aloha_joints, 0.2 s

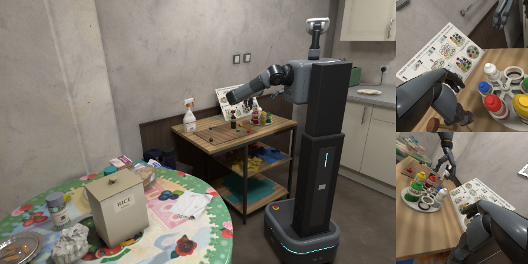R joints 55 26 -22 39 92 -72 -77, 707 -161 135, 7 28 -96, 26 92 29, 96, tips 17 -13 122, 29 106 123, 6 107 125, -18 107 121. L joints 31 54 -50 112 27 -64 57, 588 167 151, 1 0 -100, -99 11 -1, 58, tips 17 -9 124, 27 -84 125, 6 -84 125, -13 -41 66. Torso joints 744. Base. Camera -1324 986 762, 91 -18 -37, -21 -98 -5
[0.543, 0.949, -0.881, 1.957, 0.470, -1.109, 0.997, 0.61, 0.017, -0.009, 0.124, 0.027, -0.084, 0.125, 0.006, -0.084, 0.125, -0.013, -0.041, 0.066, 0.960, 0.456, -0.383, 0.673, 1.607, -1.256, -1.352, 1.00, 0.017, -0.013, 0.122, 0.029, 0.106, 0.123, 0.006, 0.107, 0.125, -0.018, 0.107, 0.121, 0.744, 0.000, 0.000, 0.000]

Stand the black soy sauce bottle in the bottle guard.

[0.431, 1.080, -0.812, 2.039, 0.495, -1.058, 0.995, 0.61, 0.017, -0.009, 0.124, 0.027, -0.084, 0.125, 0.006, -0.083, 0.125, -0.013, -0.040, 0.066, 0.960, 0.456, -0.383, 0.672, 1.606, -1.255, -1.353, 0.99, 0.017, -0.013, 0.122, 0.029, 0.106, 0.123, 0.006, 0.107, 0.125, -0.018, 0.107, 0.121, 0.744, 0.000, 0.000, 0.000]
